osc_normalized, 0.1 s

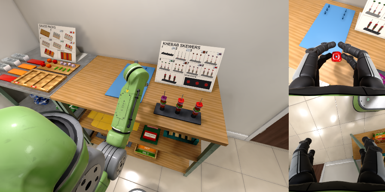R 369 -438 759, 0 0 -100, 0 100 0, 126, tips 18 -74 147, 18 74 147, -18 74 147, -18 -74 147. L 570 336 1031, 61 37 -70, 51 -86 -1, 4, tips 18 10 144, 18 -10 144, -18 -21 147, -18 20 147. Base. Head 29 46. Camera 103 38 1488, 61 33 -72, 48 -88 0

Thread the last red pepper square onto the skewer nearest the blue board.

[0.000, 0.000, 0.000, 0.000, 0.000, 0.000, -1.00, 0.000, 0.000, 0.000, 0.000, 0.000, 0.000, 0.000, 0.000, 0.000, 0.000, 0.000, 0.000, -0.015, -0.154, 0.046, -0.004, 0.000, -0.044, 0.95, 0.000, 0.000, 0.000, 0.000, 0.000, 0.000, 0.000, 0.000, 0.000, 0.000, 0.000, 0.000, 0.000, 0.000, 0.000, 0.000, 0.000]
